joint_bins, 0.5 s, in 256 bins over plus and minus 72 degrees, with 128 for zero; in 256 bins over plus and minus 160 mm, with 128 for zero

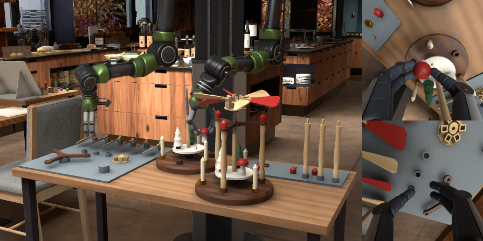R joints 57 0 85 -31 -103 -61, 229 -540 98, 7 0 -100, 100 3 7, 29, tips 0 -24 146, 12 22 147, -12 22 146. L joints -42 3 88 21 -62 143, 386 -99 133, -5 8 -100, 27 -96 -9, 29, tips 0 23 144, 12 -23 146, -12 -23 146. Torso joints 835. Base. Camera 2119 -200 539, -98 1 -21, 1 100 -1

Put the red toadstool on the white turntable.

128 128 128 128 128 128 59 128 128 128 128 128 128 128 128 128 125 130 122 127 132 130 28 128 128 128 128 128 128 128 128 128 128 128 128 128
